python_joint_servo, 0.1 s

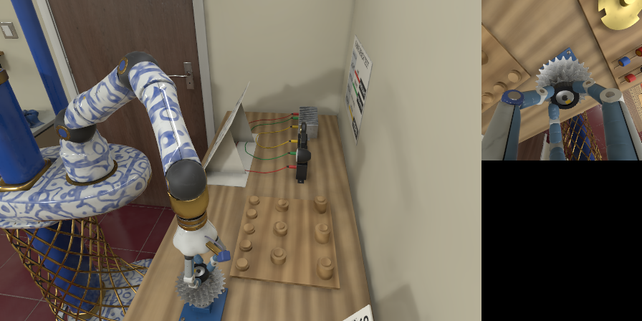R joints 17 52 -45 79 38 64 97, 458 -381 961, 0 -1 -100, -96 -27 0, 34, tips 0 -22 144, 27 12 146, -24 -2 143. Torso joints 585. Base. Camera 571 -838 1553, -2 84 -55, 100 0 -3
arm.servo_j([0.303, 0.916, -0.780, 1.384, 0.666, 1.111, 1.688])
arm.gripper.move(0.034)
arm.move_thumb(0.000, -0.022, 0.144)
arm.move_index(0.027, 0.012, 0.146)
arm.move_middle(-0.024, -0.002, 0.143)
torso.move(0.585)
base.move(0.000, 0.000, 0.000)

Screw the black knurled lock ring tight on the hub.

arm.servo_j([0.295, 0.933, -0.819, 1.381, 0.701, 1.128, 1.875])
arm.gripper.move(0.019)
arm.move_thumb(0.000, -0.007, 0.137)
arm.move_index(-0.004, -0.007, 0.128)
arm.move_middle(0.009, 0.014, 0.132)
